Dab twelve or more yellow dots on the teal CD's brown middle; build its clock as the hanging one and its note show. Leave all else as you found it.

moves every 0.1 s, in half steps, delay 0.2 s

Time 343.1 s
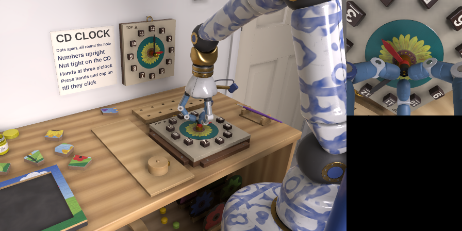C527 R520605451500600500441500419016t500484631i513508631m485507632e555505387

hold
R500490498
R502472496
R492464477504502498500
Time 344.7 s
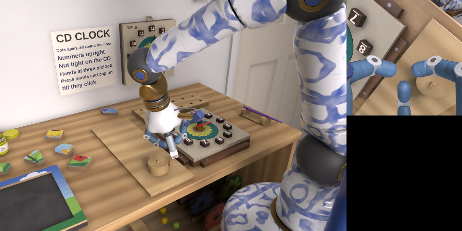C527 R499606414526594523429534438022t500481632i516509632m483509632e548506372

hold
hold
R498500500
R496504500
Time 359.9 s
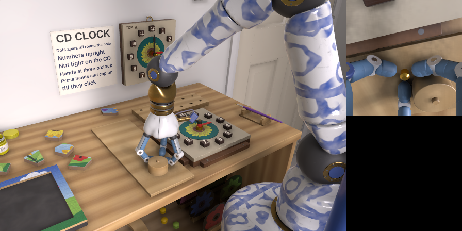C527 R492618418500600500488500401023t500480632i517509632m483510633e548506383

Rt500504500i496498500m504498500
hold
R500502500t500504500i496498500m504498500
Rt500504500i496498500m504497500
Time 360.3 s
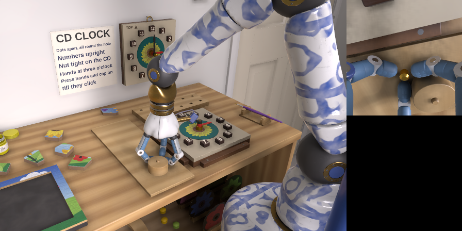C527 R492618418500600500488500401020t500482632i515509632m484509632e548506383

Ri496498500m504497500
Rt500504500i496498500m504498500
Rt500499500i498499500m504498500
Rt500500499i498499498m502499498
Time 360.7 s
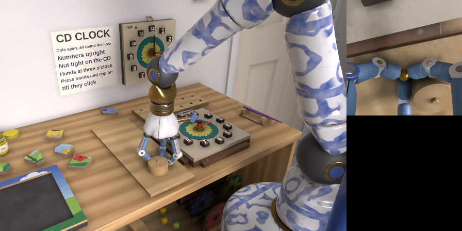C527 R492618418499600500488500401011t500487632i511507632m488507632e548506383

Rt500502498i496497497m505497497
Rt500505497i493496495m506496495
R500502500
Ri494497496
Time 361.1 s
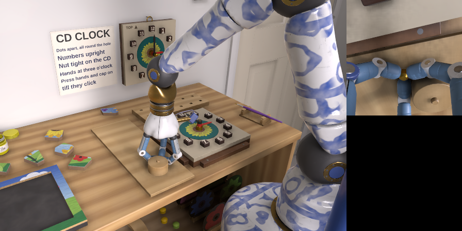C527 R492618418499600500488500401009t500487632i510506632m489506632e548506383

hold
hold
Ri495497497
R500498500
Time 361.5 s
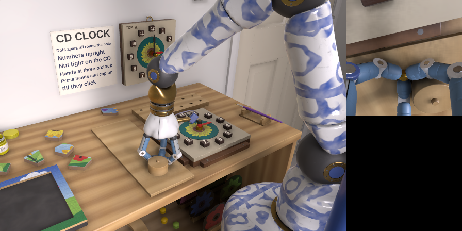C527 R492618418500600500488500401007t500488631i510505631m490505631e548506383

R500482500
R500460500
R500430500
R504410506500500498500
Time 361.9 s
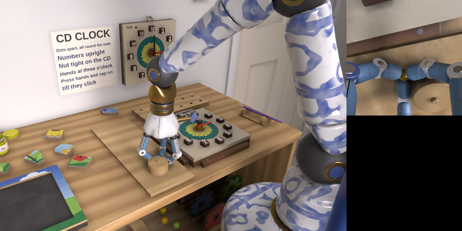C527 R492617418500600500488500401007t500488632i510505631m490505632e549506383

R526418532
R550442560
R568470583
R576488590
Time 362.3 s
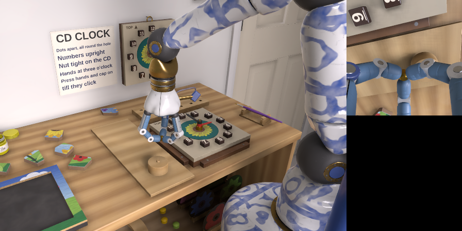C527 R494601420500600501488501401007t500487632i510505631m490505632e558503383

R578498592
R572500585
R563506577
R552510562e485504511
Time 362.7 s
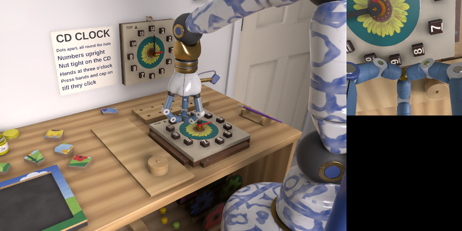C527 R509597438500600500488500401007t500487632i510505631m490505632e563502386

R533520538
R515526517
R506520504
R500508500
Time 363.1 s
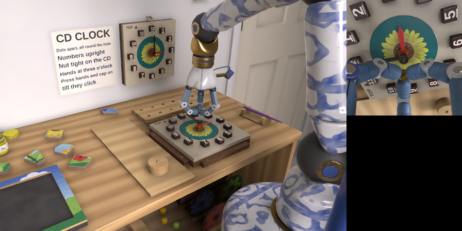C527 R520599450500600500488500401007t500487632i510505631m490505632e561503388

hold
hold
hold
R500504498
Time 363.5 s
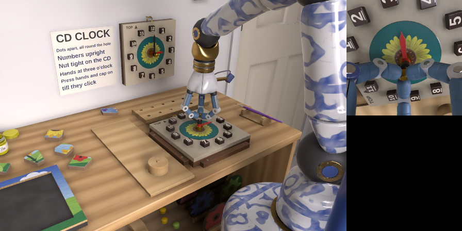C527 R521602451500600500488500401007t500487632i510505631m490505632e560503389

R500508496i496496497
R500508498
R500508500
R500508500
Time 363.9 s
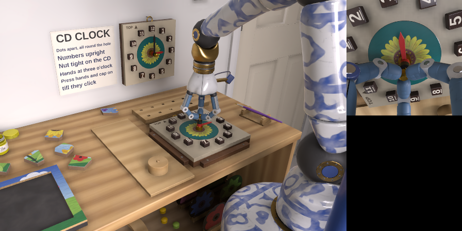C527 R521603451501600500488500401007t500487632i510505631m490505632e560503389

R500508500
R500508500
R500508500
R500498500
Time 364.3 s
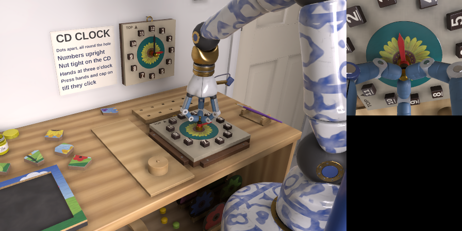C527 R520604451500600500488500401007t500488632i510505631m490505631e559504389

hold
hold
hold
hold
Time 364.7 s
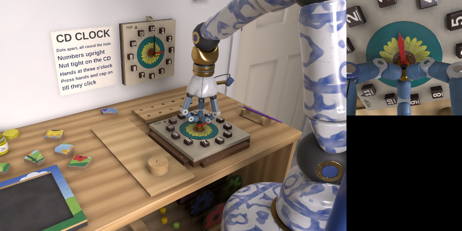C527 R521604451500600500488500401007t500488631i510505631m490505631e559504389

hold
Rt500503498i497498498m503498498
Rt500501500i499499500m501499500
Rt500499500i501500500m499500500
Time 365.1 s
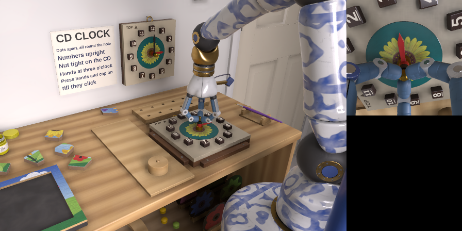C527 R521604451500600500488500401007t500488632i510505631m490505631e559504389

Rt500498500i501501500m499501500
Rt500498499i502501499m498501499
Rt500498500
Ri502501500m498501500
